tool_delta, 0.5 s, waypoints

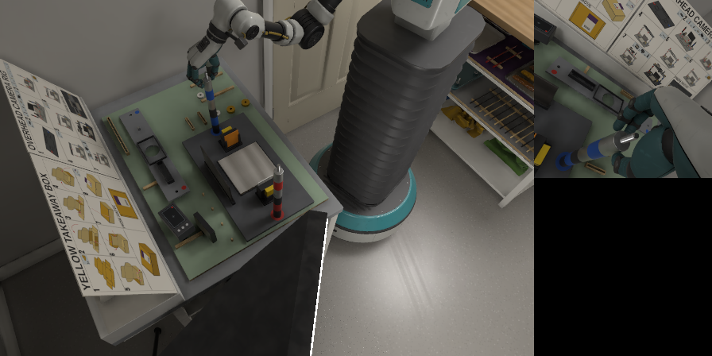R -190 878 888, 0 100 1, -88 0 -48, 22, tips 9 27 123, 23 66 125, 6 64 123, -10 42 57, -22 41 52. Base. Camera 1948, -1 85 53, 100 1 0

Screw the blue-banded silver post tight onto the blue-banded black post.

R500500501499501369501t506500502i500499500m501502502r500499507l501498506 B500500500
